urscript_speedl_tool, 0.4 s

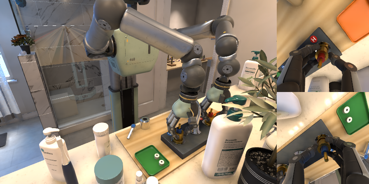R 159 386 458, -8 100 0, -100 -8 -2, 30, tips 0 -22 145, 23 15 145, 0 26 147, -23 15 145. L 330 385 564, -8 100 3, 97 9 -25, 30, tips 0 22 145, 23 -17 145, 0 -26 147, -23 -15 145. Base. Camera 467, -1 41 91, 100 1 0

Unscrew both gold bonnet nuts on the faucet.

speedl(in_tool([-0.004, 0.000, -0.001, 0.00, 0.17, -2.02]), a=5) # right
rq_move(224) # right
set_thumb([0.000, 0.000, 0.000]) # right
set_index([0.000, 0.000, 0.000]) # right
set_middle([0.000, 0.000, 0.000]) # right
set_ring([0.000, 0.000, 0.000]) # right
speedl(in_tool([0.005, -0.001, -0.001, 0.00, -0.17, -2.04]), a=5) # left
rq_move(226) # left
set_thumb([0.000, 0.002, 0.000]) # left
set_index([0.000, 0.000, 0.000]) # left
set_middle([0.000, 0.000, 0.000]) # left
set_ring([0.000, 0.000, 0.000]) # left
set_base([0.000, 0.000, 0.000])
